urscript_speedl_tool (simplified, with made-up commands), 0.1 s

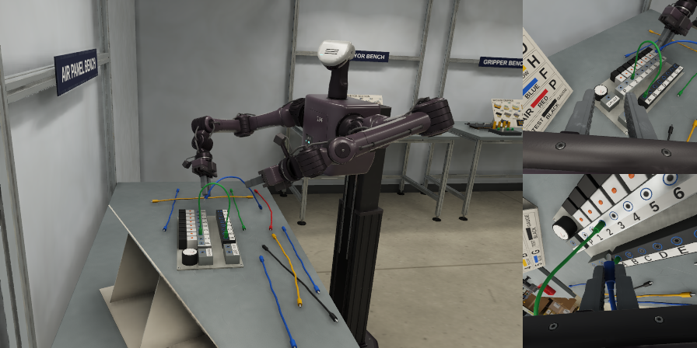R -179 573 1569, 16 77 -61, 45 50 74, 11. L -1 396 1193, -69 47 54, 61 0 79, 33. Base. Camera 742, 2 30 95, 100 -5 0

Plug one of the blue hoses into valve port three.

right: speedl(in_tool([0.016, -0.048, 0.081, 0.08, 0.06, 0.92]), a=5)
right: rq_move(255)
left: speedl(in_tool([0.000, 0.000, 0.000, 0.00, 0.00, 0.00]), a=5)
left: rq_move(178)
set_base([0.000, 0.000, 0.00])
